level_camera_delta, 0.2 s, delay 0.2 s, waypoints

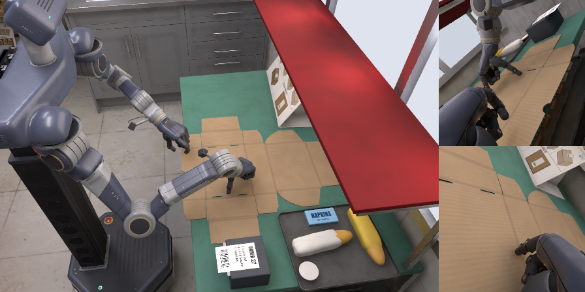R 54 969 771, 0 100 0, 57 0 82, 72, tips 16 -13 123, 15 106 123, 6 43 74, -10 40 67, -22 39 60. L -162 946 889, 28 94 -20, -77 34 54, 33, tips 16 -14 109, 16 -80 111, 6 -44 74, -10 -40 66, -21 -39 60. Base. Camera 982, -1 72 70, 100 1 0

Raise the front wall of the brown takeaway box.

R498504500501500500485t502501501i500494502m500501500r499501500l500499501 L500500500500499500499t500500500i500501500m500501500r500500499l500500499 B500500500
